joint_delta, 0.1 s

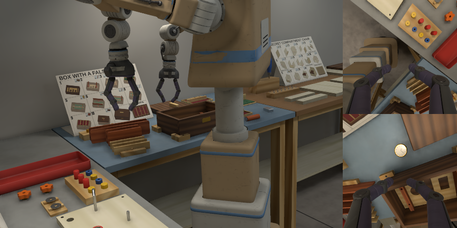R joints 91 55 -116 105 -59 -6 -69, 362 -354 947, 7 9 -99, -89 -44 -10, 25, tips 0 -21 146, 0 21 147. L joints 115 36 -113 134 -71 8 7, 290 238 1075, 0 0 -100, 100 3 0, 34, tips 0 26 146, 0 -25 147. Torso joints 634. Base. Camera -277 1333 1381, 34 -90 -27, -94 -33 -7

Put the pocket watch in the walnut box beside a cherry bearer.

R480446496357479545521499t500500500i500500500 L500500500501500500500499i500500500 B500500500
